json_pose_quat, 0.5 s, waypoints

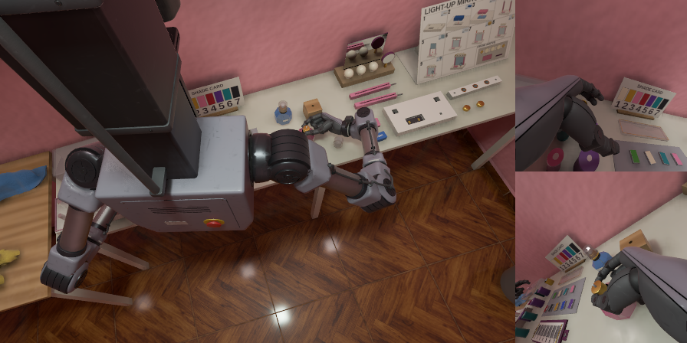R 383 -309 80, -26 93 -26, 96 21 -20, 8, tips 15 30 124, 22 62 125, 5 45 63, -12 43 55, -28 40 51. L 319 252 142, 41 -71 -57, -87 -50 0, 80, tips 15 1 124, 25 -94 126, 5 -95 125, -11 -40 66, -27 -38 60. Base. Camera -303 -213 1148, 43 8 -90, 0 -100 -9
{"right": {"position": [0.383, -0.309, 0.080], "rotation": [0.519, -0.545, -0.579, -0.314], "gripper": 0.008, "thumb": [0.015, 0.030, 0.124], "index": [0.022, 0.062, 0.125], "middle": [0.005, 0.045, 0.063], "ring": [-0.012, 0.043, 0.055], "little": [-0.028, 0.040, 0.051]}, "left": {"position": [0.319, 0.252, 0.142], "rotation": [0.232, 0.767, -0.444, 0.401], "gripper": 0.080, "thumb": [0.015, 0.001, 0.124], "index": [0.025, -0.094, 0.126], "middle": [0.005, -0.095, 0.125], "ring": [-0.011, -0.040, 0.066], "little": [-0.027, -0.038, 0.060]}, "base": [0.000, 0.000, 0.000]}

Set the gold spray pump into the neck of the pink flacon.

{"right": {"position": [0.383, -0.309, 0.081], "rotation": [0.515, -0.552, -0.572, -0.321], "gripper": 0.014, "thumb": [0.014, 0.026, 0.124], "index": [0.022, 0.067, 0.125], "little": [-0.027, 0.040, 0.051]}, "left": {"rotation": [0.229, 0.767, -0.445, 0.402], "little": [-0.027, -0.037, 0.060]}, "base": [0.000, 0.000, 0.001]}
